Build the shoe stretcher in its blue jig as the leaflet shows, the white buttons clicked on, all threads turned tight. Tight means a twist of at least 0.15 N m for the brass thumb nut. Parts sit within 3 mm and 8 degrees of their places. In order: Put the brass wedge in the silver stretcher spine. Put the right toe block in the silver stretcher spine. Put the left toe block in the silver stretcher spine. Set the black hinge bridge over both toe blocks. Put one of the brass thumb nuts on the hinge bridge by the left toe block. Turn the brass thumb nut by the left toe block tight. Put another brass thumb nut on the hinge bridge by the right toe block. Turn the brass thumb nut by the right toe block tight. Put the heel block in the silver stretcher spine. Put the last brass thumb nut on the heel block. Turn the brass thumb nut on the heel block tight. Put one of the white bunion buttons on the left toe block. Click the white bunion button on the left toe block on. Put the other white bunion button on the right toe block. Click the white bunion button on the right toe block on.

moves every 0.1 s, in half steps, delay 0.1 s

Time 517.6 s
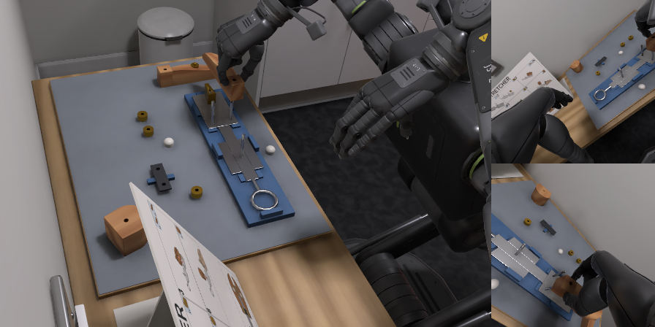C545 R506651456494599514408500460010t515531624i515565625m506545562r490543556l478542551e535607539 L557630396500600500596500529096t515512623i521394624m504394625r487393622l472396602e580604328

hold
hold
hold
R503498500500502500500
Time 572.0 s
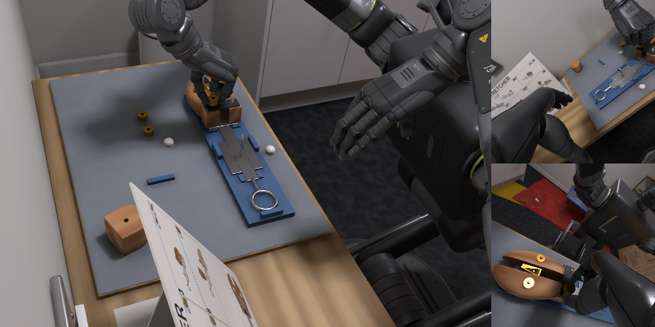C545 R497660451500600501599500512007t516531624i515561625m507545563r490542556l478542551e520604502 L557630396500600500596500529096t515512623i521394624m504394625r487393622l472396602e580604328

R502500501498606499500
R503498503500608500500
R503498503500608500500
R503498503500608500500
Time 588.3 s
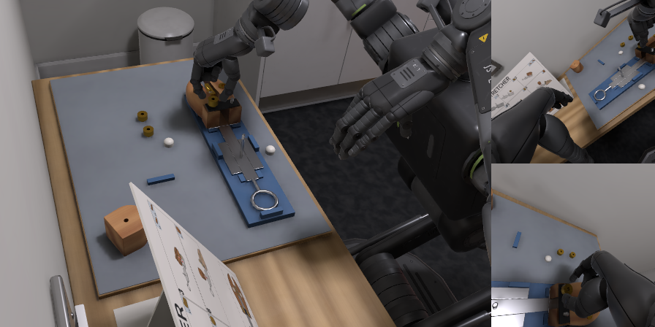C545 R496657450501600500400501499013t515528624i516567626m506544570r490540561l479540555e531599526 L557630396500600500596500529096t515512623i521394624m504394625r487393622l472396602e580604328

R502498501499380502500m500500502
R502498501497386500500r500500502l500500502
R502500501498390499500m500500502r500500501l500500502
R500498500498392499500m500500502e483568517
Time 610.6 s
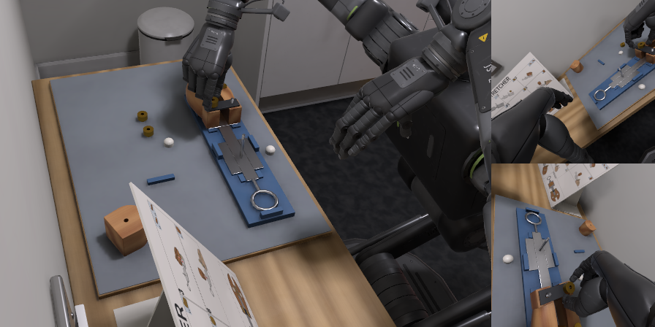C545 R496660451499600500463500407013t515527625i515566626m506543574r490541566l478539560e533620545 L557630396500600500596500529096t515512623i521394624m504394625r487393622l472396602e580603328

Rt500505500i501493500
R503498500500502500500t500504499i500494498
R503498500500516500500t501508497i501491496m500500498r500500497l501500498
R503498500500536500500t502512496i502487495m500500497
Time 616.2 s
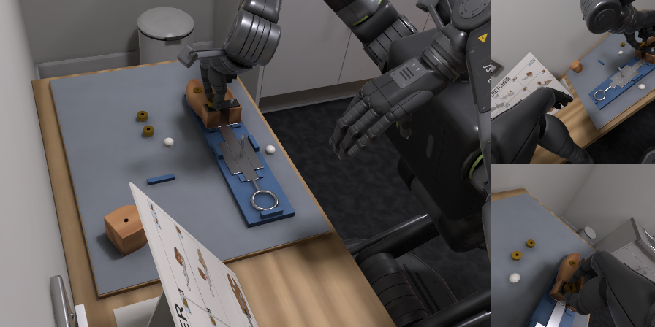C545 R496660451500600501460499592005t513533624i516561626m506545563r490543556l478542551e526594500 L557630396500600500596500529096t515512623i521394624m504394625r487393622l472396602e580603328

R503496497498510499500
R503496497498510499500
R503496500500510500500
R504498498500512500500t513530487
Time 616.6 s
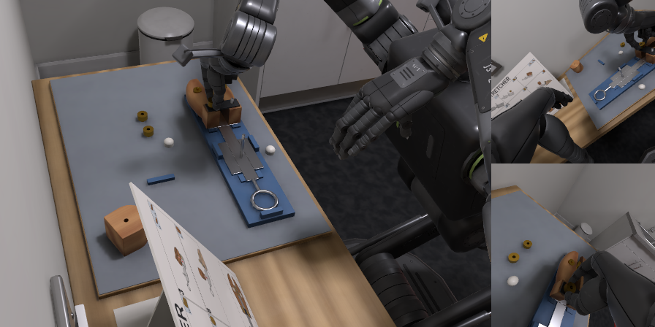C545 R496660451500600501466499594005t513533624i516561626m506545563r490543556l478542551e527594498 L557630396500600500596500529096t515512623i521394624m504394625r487393622l472396602e580604328

R503498500500498500500
hold
hold
hold
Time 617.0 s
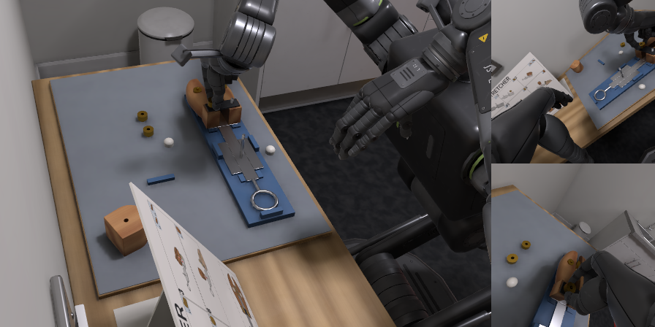C545 R496660451500600501467499594005t513533624i516561626m506545563r490543556l478542551e527594498 L557630396500600500596500529096t515512623i521394624m504394625r487393622l472396602e580603328

hold
Rt509521493i503480493
Rt502505499i500495499
Rt500499500i500501500
Ri500501500
R503494500t501498500i500501500
R503488500t501498500i500501500
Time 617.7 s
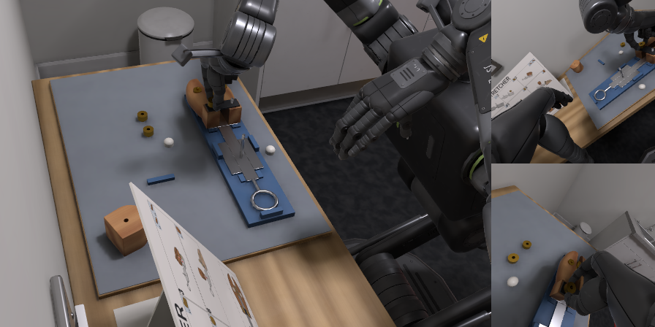C545 R496660450500600501467499594008t512531624i515563626m506545563r490543556l478542551e527594498 L557630396500600500596500529096t515512623i521394624m504394625r487393622l472396602e580604328

R503480500t501495500i500504499m500500502r500499502l500499501
R502476501m500497504r500498504l500499504
R502474501t501498500m500499507r500499503l500499503
R502478501t501500500i499500500m500500504r500499506l501499505
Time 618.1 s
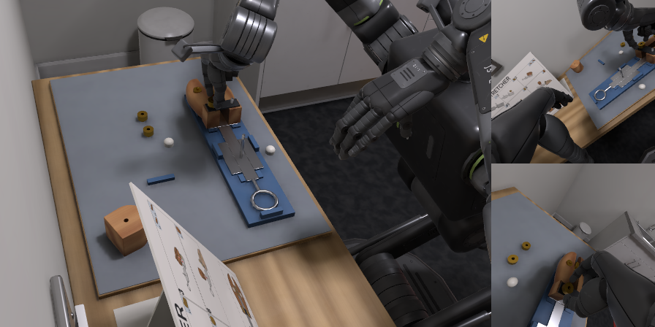C545 R496657450500600501467499594014t513527624i515567625m506544565r490541558l478541553e527593498 L557630396500600500596500529096t515512623i521394624m504394625r487393622l472396602e580603328

R502484501m500500502
Rt501500500i500499500m500500502r500499505l501499504
Rr500500502l500500502
Rm500500502r500500502
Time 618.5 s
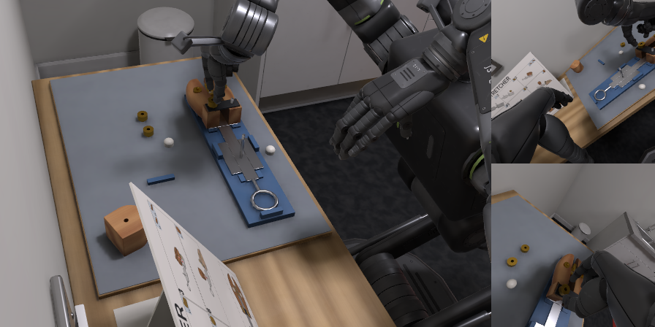C545 R496655450500600501467499594014t514527624i515568626m506543569r490540564l479539558e528592499 L557630396500600500596500529096t515512623i521394624m504394625r487393622l472396602e580604328

Rm500500502r500500501l500500501
R497496503500496500500t500496500i500504500m500500502
R489488504500490500500m500500502
R469492506500480500500m500501502
R447504508499464502500
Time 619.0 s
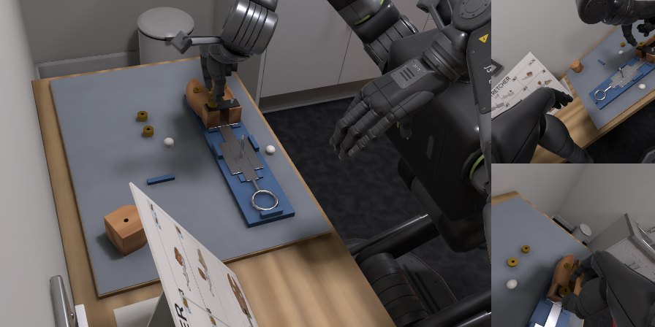C545 R495654451501600501465499594018t515524624i515570626m507543573r490540566l478539560e528592499 L557630396500600500596500529096t515512623i521394624m504394625r487393622l472396602e580604328

R423526512499448502500e485526531
R403538514499436502500e481534542
R398544517500432500500e480540546
R404542516500434500500e480542546
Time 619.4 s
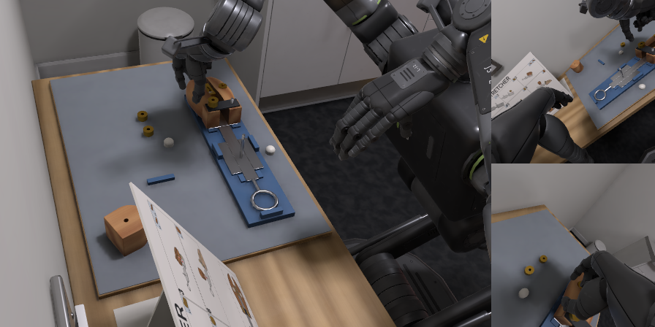C545 R482658452500600500439500579020t515523624i515572626m507544574r490540566l478539560e526596504 L557630396500600500596500529096t515512623i521394624m504394625r487393622l472396602e580604328

R419538514499444502500
R433532509499454502500
R451528506499466502500
R468526505499476502500
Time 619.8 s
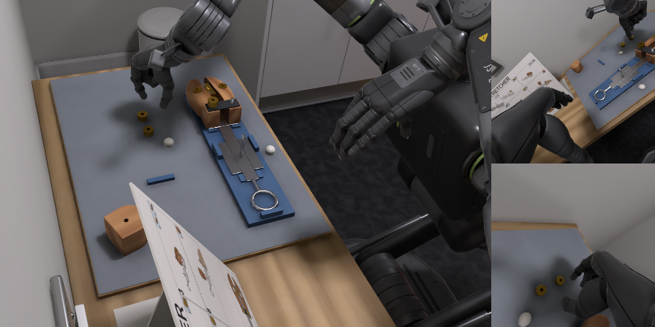C545 R466665454501600501414501551020t515523624i515572626m507544574r490540566l478539560e522604512 L557630396500600500596500529096t515512623i521394624m504394625r487393622l472396602e580603328

R485518503
hold
R501500498
hold
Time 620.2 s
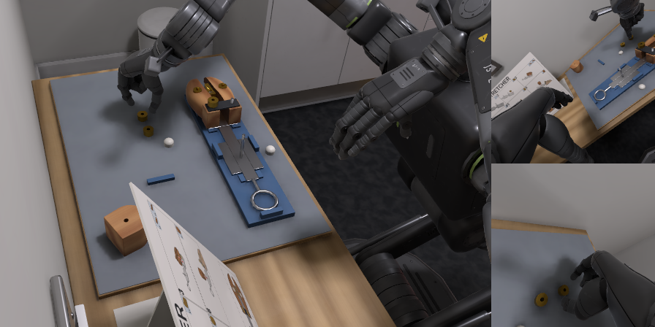C545 R461669455501600500409501542020t515523624i515572626m507544574r490540566l478539560e521607514 L557630396500600500596500529096t515512623i521394624m504394625r487393622l472396602e580603328

hold
R502506501499488502500
R502514501499478502500
R503522503499476502500
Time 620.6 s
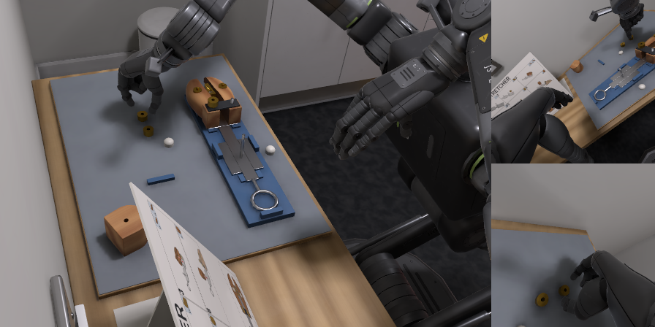C545 R461670455500600500408500540020t515523624i515572626m507544574r490540566l478539560e521607514 L557630396500600500596500529096t515512623i521394624m504394625r487393622l472396602e580603328

R503524500500484503500
R503522500e497506500
R503516500
R501508498
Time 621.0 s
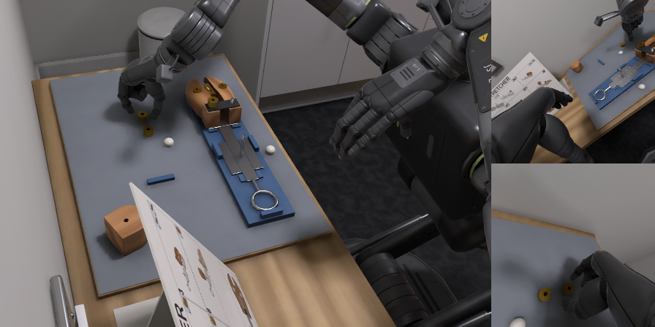C545 R461675455499600500404499529020t515523624i515572626m507544574r490540566l478539560e521610518 L557630396500600500596500529096t515512623i521394624m504394625r487393622l472396602e580603328

hold
R502498501
hold
hold
hold
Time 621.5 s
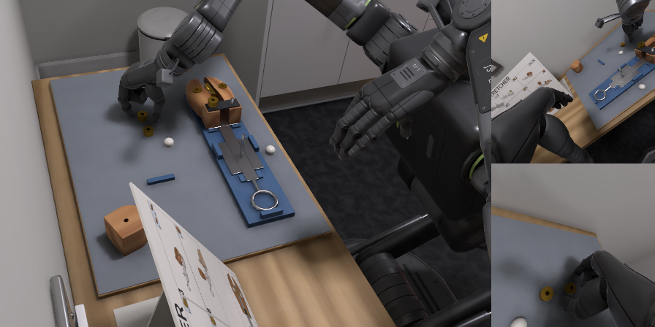C545 R461676455499600500404499529020t515523624i515572626m507544574r490540566l478539560e521610517 L557630396500600500596500529096t515512623i521394624m504394625r487393622l472396602e580603328

Rt501503500i500497500
Rt501505500i500495500
Rt500505500i500495500
Ri500494500
Rt500503500i500494500
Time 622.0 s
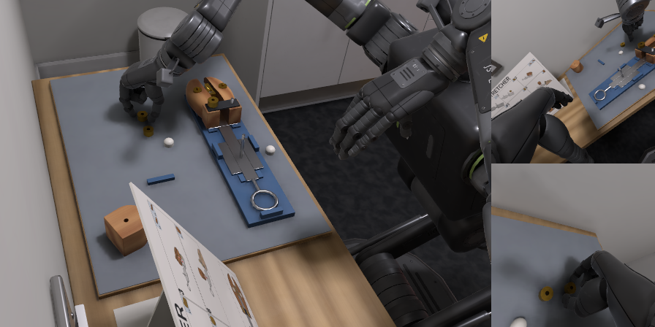C545 R461676455499600500404499529013t515528624i515567626m507544574r490540566l478539560e521610517 L557630396500600500596500529096t515512623i521394624m504394625r487393622l472396602e580603328

Rt500503500i500494500
Rt500503500i501494500
Rt500501500i500497499
Rt500505499i501493498m500500499r500500499l500500499
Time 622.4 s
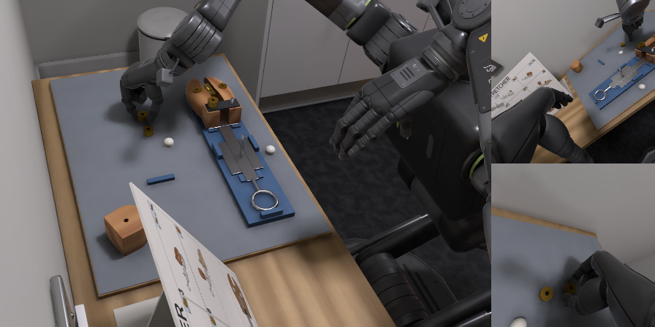C545 R461676455499600500404499529009t515529624i516562626m507544574r490540566l478539560e521610517 L557630396500600500596500529096t515512623i521394624m504394625r487393622l472396602e580603328

Rt501509497i502490496m500500497r500500497l501500497
R503496500500498500500t501511496i502489496
R506486499500494500500t501512497i502489497m500500497r500500497l501501497
R508474499500486500500t501510498i501491498m500500497r500500497
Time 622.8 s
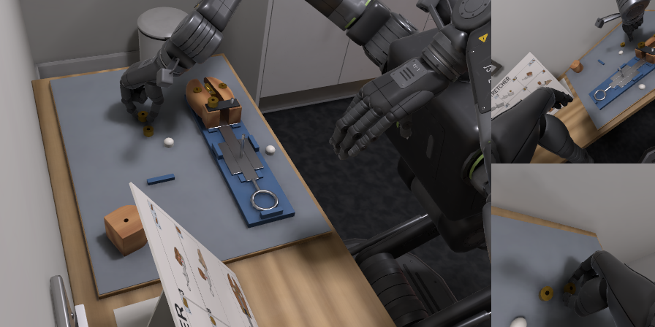C545 R461676455499600500404499529007t515530624i516560625m507544571r490540563l479539557e521610517 L557630396500600500596500529096t515512623i521394624m504394625r487393622l472396602e580603328

R516468500500468500500t500506499i500494498m500500497r500500497l500500498
R523470501500450500500t500504499i500494498m500500497r500500497l500500498
R530474501500430500500m500500497r500501498e528512567
R534474500500418500500t500505499l500501499e529518568
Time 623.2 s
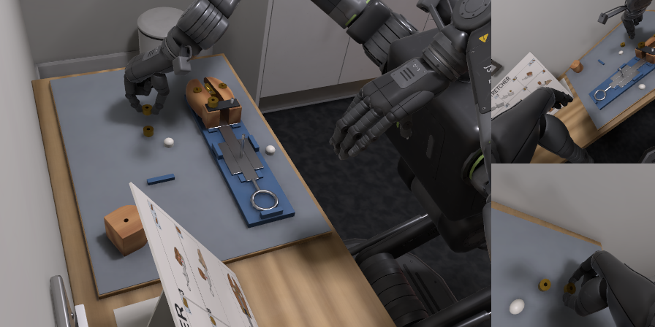C545 R464671455500600500400500506008t515530624i515561625m507544568r490540560l479540554e523610523 L557630396500600500596500529096t515512623i521394624m504394625r487393622l472396602e580603328

R537474499500414500500t500506499r500502499e531524569
R537474499500414500500t500508498i501493498e524534562
R537476499498412499500t500509498i501492498m500500499r499501499l500500499e519534549
R537476499498412499500t500510497i501491497m500501498r499501498l500501498
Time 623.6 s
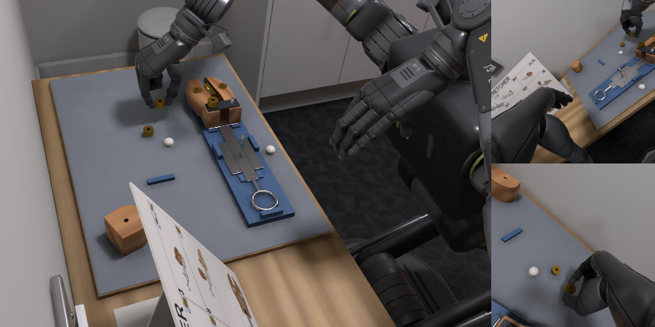C545 R471666455500600500412500452008t515530624i515561625m507544566r490542559l479541553e528614536 L557630396500600500596500529096t515512623i521394624m504394625r487393622l472396602e580604328

R537474499500410500500t501510497i502489497m500501498
R540474499500410500500t501511497i502488496m500501498r500501498
R540476499500412500500l500500499
R538476498500412500500e485518490
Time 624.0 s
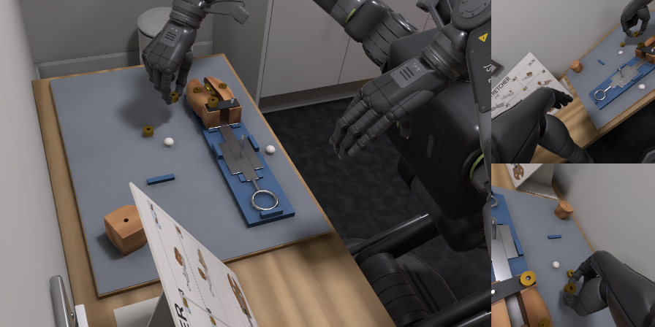C545 R478662455500600500453500412008t516530624i516560626m507545564r490543556l478542552e530620542 L557630396500600500596500529096t515512623i521394624m504394625r487393622l472396602e580603328

R538476498500412500500
R538474498500410500500
R540474499501410498500
R538476498501410498500e467500452
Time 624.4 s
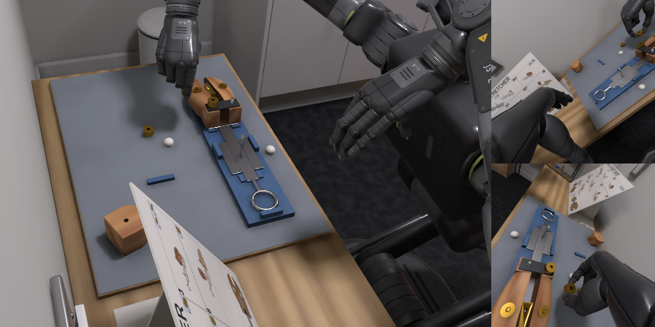C545 R484658455499600499508500400008t516530624i516560625m507545563r490543556l478542551e527624539 L557630396500600500596500529096t515512623i521394624m504394625r487393622l472396602e580604328

R538476498501412498500e468492448
R539476496501410498500
R541476497500410500500
R540476499501410498500
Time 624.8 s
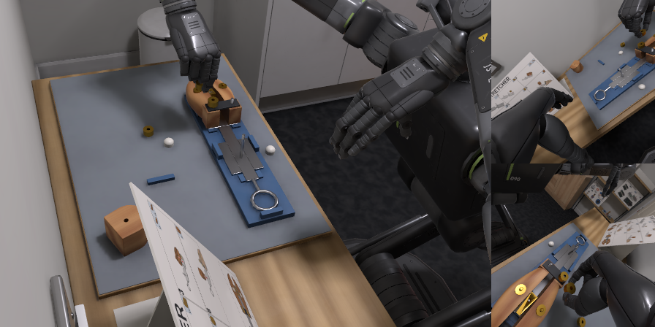C545 R491653454500600499561499421008t516530624i516560625m507545563r490543556l478542551e521623531 L557630396500600500596500529096t515512623i521394624m504394625r487393622l472396602e580603328

R538476498503412500500e476490438
R538476498503412500500e478484435
R538478498502416501500e485474443
R535478498502420501500e505438447
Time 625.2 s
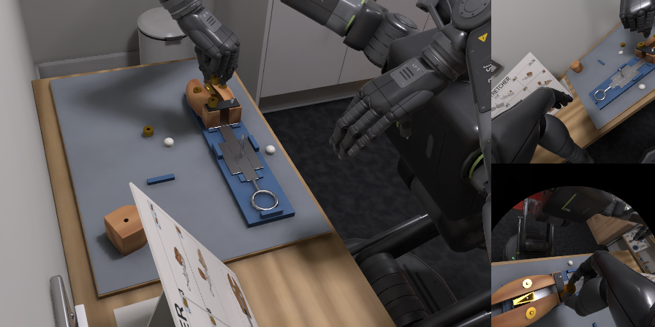C545 R498649454500600499594500467008t516530624i516560625m507545563r490543556l478542551e516622520 L557630396500600500596500529096t515512623i521394624m504394625r487393622l472396602e580603328

R533484498502424501500t500509498i501492498m500500499e525404451
R531488500502430501500t500506498i501494498m500499500e541388451
R527506502501442498500t500505499i501495499m500499501r500499501l501500501e532422461
R520528501501458498500i501494498m500499503r500499502l501499502e513468477
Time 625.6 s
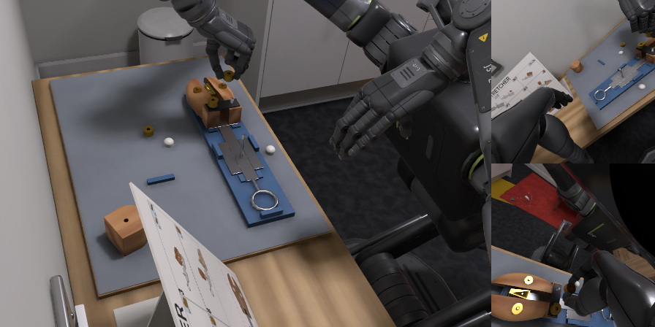C545 R504647454500600500599500515008t516530624i515561626m507545563r490543556l478542551e520607511 L557630396500600500596500529096t515512623i521394624m504394625r487393622l472396602e580603328

R510540500500478500500r500499502
R503540500500490500500r500500502
R502524501i501495499m500500501r500500501l500500501
hold
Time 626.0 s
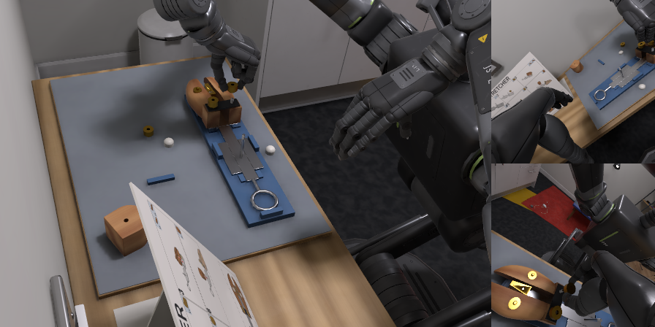C545 R506654454500600500596500529008t515529624i516560625m507544566r490542559l478541553e521604508 L556630396500600500596500529096t515512623i521394624m504394625r487393622l472396602e580604328

hold
R503498500
hold
hold
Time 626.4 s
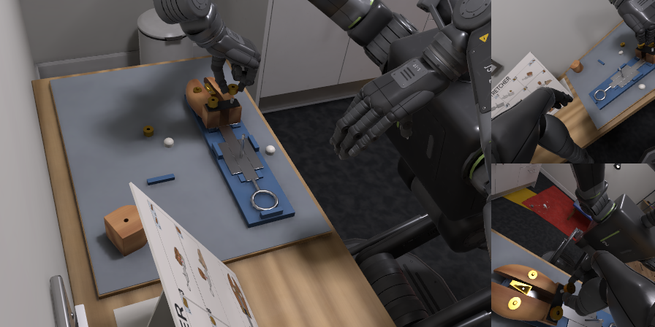C545 R506654454500600500596500529008t516530624i516561626m507544566r490542559l478541554e521605509 L557630396500600500596500529096t515512623i521394624m504394625r487393622l472396602e580603328

R502500501
R503502500500500497500
R504506501
R503508500
